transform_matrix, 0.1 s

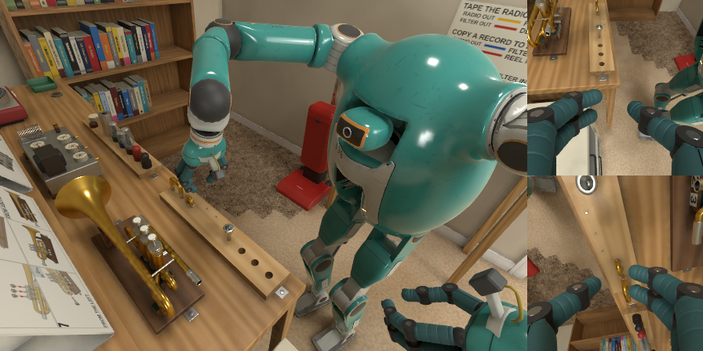R 490 -117 965, 5 -29 -96, 100 9 3, 28, tips 0 -23 145, 12 22 147, -12 22 147. L 333 313 1017, 12 -76 -64, -99 -17 1, 28, tips 0 21 146, 12 -21 147, -12 -26 147. Base. Camera 616 381 1397, -39 -67 -63, -88 46 6
right matrix: -0.078 0.995 0.055 0.490 0.954 0.091 -0.286 -0.117 -0.290 0.030 -0.957 0.965; gripper: 0.028; thumb: 0.000 -0.023 0.145; index: 0.012 0.022 0.147; middle: -0.012 0.022 0.147
left matrix: 0.115 -0.986 0.121 0.333 -0.628 -0.167 -0.760 0.313 0.770 0.011 -0.638 1.017; gripper: 0.028; thumb: 0.000 0.021 0.146; index: 0.012 -0.021 0.147; middle: -0.012 -0.026 0.147
base: 0.000 0.000 0.000

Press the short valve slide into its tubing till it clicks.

right matrix: -0.219 0.971 0.094 0.492 0.908 0.238 -0.346 -0.136 -0.358 0.009 -0.934 0.953; thumb: 0.000 -0.023 0.146; index: 0.012 0.022 0.146
left matrix: 0.114 -0.986 0.122 0.333 -0.629 -0.167 -0.760 0.313 0.769 0.010 -0.639 1.017; index: 0.012 -0.022 0.147
